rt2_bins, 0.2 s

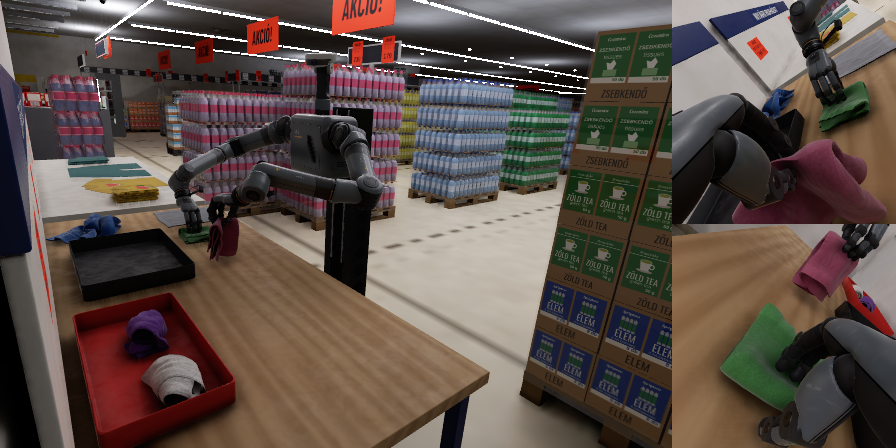R 542 -187 25, 1 15 -99, 3 99 15, 50, tips 17 13 124, 27 80 125, 6 80 125, -16 80 121. L 548 153 148, 13 -34 -93, -35 86 -37, 6, tips 16 -39 122, 25 -61 124, 6 -62 124, -13 -57 121. Base. Camera 1008 1384 537, -58 -76 -29, -80 60 4

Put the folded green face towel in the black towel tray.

0 128 130 128 128 128 128 132 128 130 128 128 127 128 128 127 128 129 123 128 128 128 128 128 128 128 255 128 128 128 128 128 128 128 128 128 128 128 128 128 128 128
